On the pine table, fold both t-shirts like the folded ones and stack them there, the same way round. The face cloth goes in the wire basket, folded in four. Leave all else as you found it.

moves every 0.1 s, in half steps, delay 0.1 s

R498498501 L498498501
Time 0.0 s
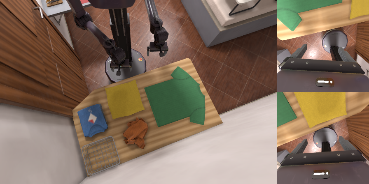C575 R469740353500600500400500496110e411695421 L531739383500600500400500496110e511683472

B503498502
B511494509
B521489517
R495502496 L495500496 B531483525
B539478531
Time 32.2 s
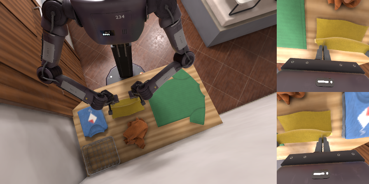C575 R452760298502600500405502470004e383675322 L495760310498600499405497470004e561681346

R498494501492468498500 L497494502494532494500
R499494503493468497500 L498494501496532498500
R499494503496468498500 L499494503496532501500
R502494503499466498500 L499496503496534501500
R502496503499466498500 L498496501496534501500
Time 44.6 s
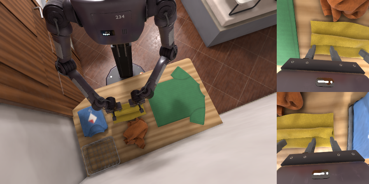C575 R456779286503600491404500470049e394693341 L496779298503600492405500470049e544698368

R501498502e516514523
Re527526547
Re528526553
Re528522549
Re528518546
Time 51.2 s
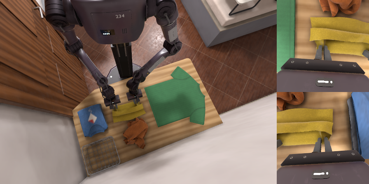C575 R454784293511593464404500472010e397700380 L494784303510592463404499472007e551697377

hold
R497490499 L502490503
R498476501 L502476503
R498462501498500501497 L501462502
R498450501498500501497 L502450503
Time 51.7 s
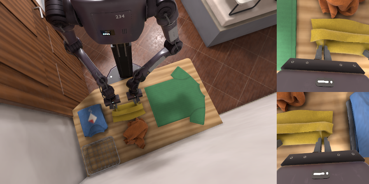C575 R454781293510593465404500472008e397700380 L494781303510593463404499472007e552696377

R497444499 L502444503
R497444499500502500497 L501444502
R499444498504502502500 L500446500504500499500
R498444497507500503500 L502446499507500500500
R498444494507500503500 L502446499510500501500
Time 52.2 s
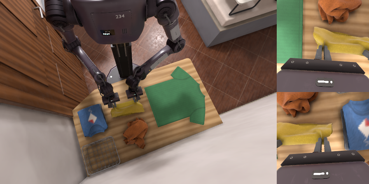C575 R454766293510594466404500472007e394699382 L494766303509593465404499472007e556695379

R501444494509500503500 L502446496510500501500
R500442493509500503500 L502446496508500502500
R500446493508500504500 L504446495508500502500
R500456493505500504500 L504456495507500500500
R501468494504500502500 L502470496504500499500
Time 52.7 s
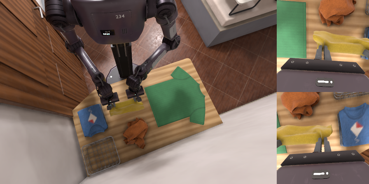C575 R455751291508596474404500472007e399700381 L494751302507596473404499472007e549698385

R501482497 L502484499
hold
hold
hold
hold
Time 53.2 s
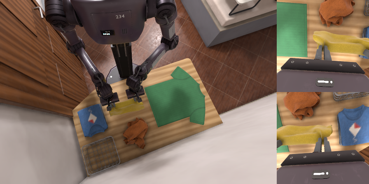C575 R455748290508597475404500472007e401701380 L495748301507596474404500473007e547698386

hold
L501500502
hold
hold
hold
